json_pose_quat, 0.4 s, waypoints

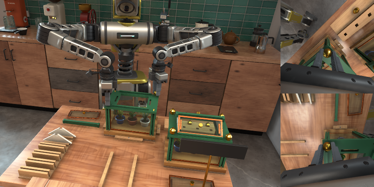R 406 -115 191, 0 0 -100, -100 6 0, 24. L 321 138 191, 0 0 -100, 94 33 0, 24. Base. Camera 1378 -117 735, -88 14 -46, 14 99 5
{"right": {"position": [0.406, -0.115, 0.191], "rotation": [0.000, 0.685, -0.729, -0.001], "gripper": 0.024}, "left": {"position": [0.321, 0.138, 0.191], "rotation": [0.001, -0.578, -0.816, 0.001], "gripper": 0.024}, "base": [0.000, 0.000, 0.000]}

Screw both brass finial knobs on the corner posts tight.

{"right": {"position": [0.406, -0.116, 0.193], "rotation": [-0.004, 0.685, -0.729, -0.002], "gripper": 0.035}, "left": {"position": [0.320, 0.137, 0.192], "rotation": [0.001, -0.580, -0.814, 0.001], "gripper": 0.035}}
